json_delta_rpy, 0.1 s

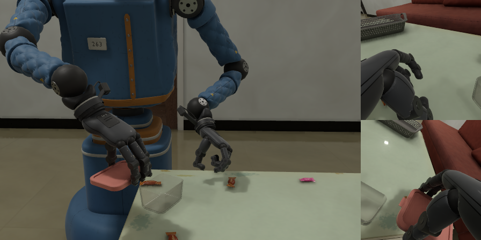R 629 135 147, -12 9 -99, 49 87 2, 79, tips 17 -1 125, 28 94 126, 6 94 124, -17 94 121. L 426 322 48, 48 -23 -85, -53 -84 -7, 21, tips 18 -20 108, 26 -71 109, 6 -43 75, -13 -40 67. Camera 1277 289 436, -96 -6 -27, -6 100 -1

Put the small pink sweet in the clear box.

{"right": {"grip": 0.67}, "left": {"position": {"x": -2.1, "y": 14.5, "z": 1.5}, "rotation": {"roll": 3.1, "pitch": 2.2, "yaw": -1.2}, "grip": 0.17, "thumb": {"thumb_x": 0.0, "thumb_y": 5.5, "thumb_z": 1.6}, "index": {"index_x": 0.9, "index_y": -5.9, "index_z": 2.2}, "middle": {"middle_x": 0.0, "middle_y": -1.0, "middle_z": 2.0}, "ring": {"ring_x": 0.0, "ring_y": 1.0, "ring_z": 2.0}}}
